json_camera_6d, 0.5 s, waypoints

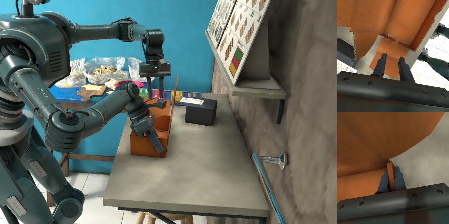R -27 115 1313, 48 83 28, -4 34 -94, 10. L -47 -62 1504, 2 96 29, -99 6 -13, 29. Base. Camera 603, 7 -93 -35
{"right": {"position": [-0.027, 0.115, 1.313], "rotation": [0.874, -0.445, -0.195, -0.039, 0.336, -0.941], "gripper": 0.010}, "left": {"position": [-0.047, -0.062, 1.504], "rotation": [0.140, 0.289, -0.947, -0.990, 0.063, -0.127], "gripper": 0.029}, "base": [0.000, 0.000, 0.000]}

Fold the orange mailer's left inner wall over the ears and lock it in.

{"right": {"position": [-0.027, 0.115, 1.313], "rotation": [0.873, -0.447, -0.195, -0.038, 0.337, -0.941], "gripper": 0.007}, "left": {"position": [-0.033, -0.090, 1.563], "rotation": [0.629, -0.005, -0.777, -0.768, 0.148, -0.623], "gripper": 0.029}, "base": [0.000, 0.000, 0.000]}
